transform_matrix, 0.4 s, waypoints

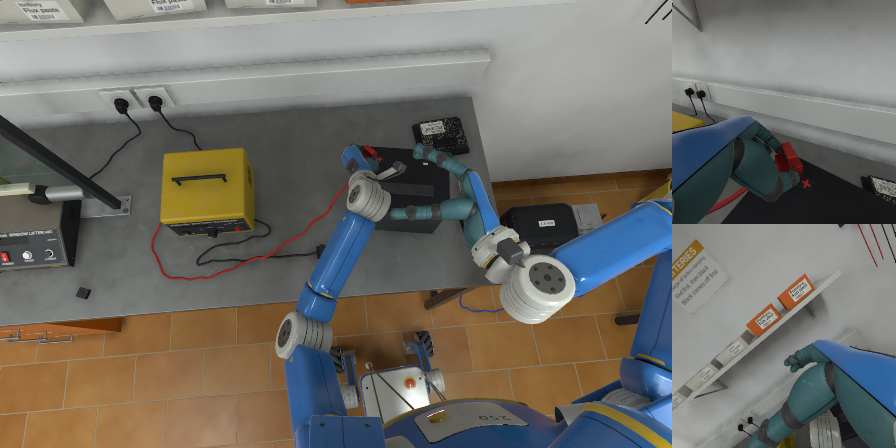R 486 48 575, 49 85 -18, 85 -52 -12, 96, tips 15 -12 123, 21 106 124, 4 106 125. L 723 35 208, 41 -52 -75, -79 -61 -1, 11, tips 16 -33 122, 15 -72 125, 6 -45 63. Base. Camera 262 197 1116, 31 -5 -95, -16 -99 0
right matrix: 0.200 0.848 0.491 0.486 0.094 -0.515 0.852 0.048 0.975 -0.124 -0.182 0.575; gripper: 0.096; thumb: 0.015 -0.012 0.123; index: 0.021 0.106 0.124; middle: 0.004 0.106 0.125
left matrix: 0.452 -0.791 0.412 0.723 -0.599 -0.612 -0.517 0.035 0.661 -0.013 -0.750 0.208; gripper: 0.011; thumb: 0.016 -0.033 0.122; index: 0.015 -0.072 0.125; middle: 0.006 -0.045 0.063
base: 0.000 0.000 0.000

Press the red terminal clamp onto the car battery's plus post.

right matrix: 0.198 0.848 0.492 0.483 0.094 -0.516 0.852 0.049 0.976 -0.123 -0.182 0.575
left matrix: 0.466 -0.790 0.399 0.723 -0.600 -0.613 -0.514 0.036 0.651 0.000 -0.759 0.181; gripper: 0.000; thumb: 0.022 -0.076 0.095; index: 0.027 -0.017 0.092
